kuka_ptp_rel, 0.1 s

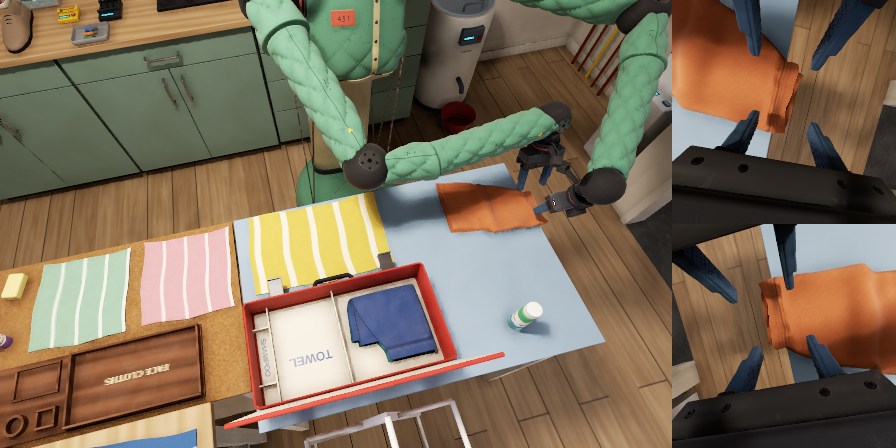R joints 69 -13 -89 84 50 -95 95, 606 423 890, 31 0 -95, 0 -100 0, 60. L joints 83 62 -99 100 94 -89 -143, 694 438 882, -31 0 -95, 0 100 0, 66. Torso joints 715. Base. Camera 1119 -261 1836, -48 9 -87, 23 97 -3

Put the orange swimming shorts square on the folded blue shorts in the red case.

R: PTP_REL {A1 0.20, A2 0.68, A3 0.25, A4 1.26, A5 0.19, A6 -0.30, A7 -0.22}
L: PTP_REL {A1 -0.12, A2 0.40, A3 0.25, A4 -0.13, A5 0.54, A6 0.14, A7 -0.75}
L: GRIP(65.7)
